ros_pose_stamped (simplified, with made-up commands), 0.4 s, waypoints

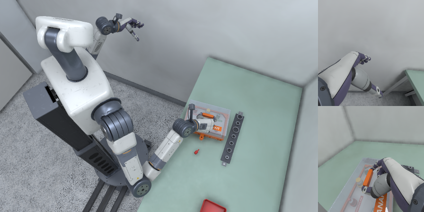R 497 -309 111, 57 43 -70, 62 -78 2, 34, tips 20 15 124, 18 83 125, 6 45 62, -11 43 56, -22 42 51. L 479 307 234, 53 -52 -67, -70 -71 0, 96, tips 15 12 123, 21 -106 124, 4 -106 125, -13 -107 122, -28 -104 102. Base. Camera 32 -570 1171, 25 39 -89, 82 -57 -2
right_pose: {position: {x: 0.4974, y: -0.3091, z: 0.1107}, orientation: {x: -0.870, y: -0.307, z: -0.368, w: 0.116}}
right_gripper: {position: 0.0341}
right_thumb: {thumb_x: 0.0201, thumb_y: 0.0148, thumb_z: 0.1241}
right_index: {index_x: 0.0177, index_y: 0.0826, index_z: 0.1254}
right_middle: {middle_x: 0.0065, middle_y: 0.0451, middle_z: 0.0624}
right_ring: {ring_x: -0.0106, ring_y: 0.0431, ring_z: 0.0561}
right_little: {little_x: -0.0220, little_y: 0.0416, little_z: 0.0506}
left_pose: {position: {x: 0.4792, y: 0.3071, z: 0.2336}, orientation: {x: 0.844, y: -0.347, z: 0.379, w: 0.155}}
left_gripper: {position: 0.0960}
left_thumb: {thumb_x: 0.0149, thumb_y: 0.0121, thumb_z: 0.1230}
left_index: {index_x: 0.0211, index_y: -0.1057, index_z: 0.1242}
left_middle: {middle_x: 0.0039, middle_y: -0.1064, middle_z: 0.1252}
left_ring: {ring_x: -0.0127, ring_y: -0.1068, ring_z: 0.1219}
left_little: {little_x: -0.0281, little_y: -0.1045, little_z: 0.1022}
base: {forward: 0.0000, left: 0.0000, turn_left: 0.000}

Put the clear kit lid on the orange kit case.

right_pose: {position: {x: 0.4998, y: -0.3079, z: 0.0863}, orientation: {x: -0.877, y: -0.301, z: -0.353, w: 0.122}}
right_gripper: {position: 0.0190}
right_thumb: {thumb_x: 0.0192, thumb_y: 0.0565, thumb_z: 0.1112}
right_index: {index_x: 0.0202, index_y: 0.0390, index_z: 0.1117}
right_middle: {middle_x: 0.0065, middle_y: 0.0452, middle_z: 0.0623}
right_ring: {ring_x: -0.0108, ring_y: 0.0434, ring_z: 0.0560}
right_little: {little_x: -0.0214, little_y: 0.0412, little_z: 0.0514}
left_pose: {position: {x: 0.4830, y: 0.3059, z: 0.2326}, orientation: {x: 0.845, y: -0.347, z: 0.377, w: 0.155}}
left_thumb: {thumb_x: 0.0150, thumb_y: 0.0115, thumb_z: 0.1232}
left_index: {index_x: 0.0212, index_y: -0.1057, index_z: 0.1245}
left_middle: {middle_x: 0.0038, middle_y: -0.1066, middle_z: 0.1252}
left_ring: {ring_x: -0.0127, ring_y: -0.1070, ring_z: 0.1218}
left_little: {little_x: -0.0282, little_y: -0.1045, little_z: 0.1028}
base: {forward: 0.0001, left: 0.0001, turn_left: 0.000}
